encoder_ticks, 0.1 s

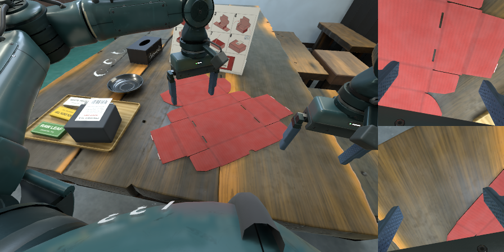R joints 97 49 -84 120 -80 98 -108, 378 -174 129, 0 0 -100, 0 100 0, 110. L joints 103 34 -93 94 102 -94 103, 474 134 143, -1 0 -100, -67 74 1, 110. Torso joints 249. Base. Head 18 47. Camera 105 25 417, 65 21 -73, 31 -95 0
3152,2605,1095,3410,1136,3160,816,110,3224,2430,995,3117,3208,973,3216,110,249,0,0,2048,2256,2580

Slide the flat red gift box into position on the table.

3152,2605,1095,3410,1136,3160,816,110,3224,2428,995,3113,3210,971,3216,110,249,0,0,2048,2256,2579
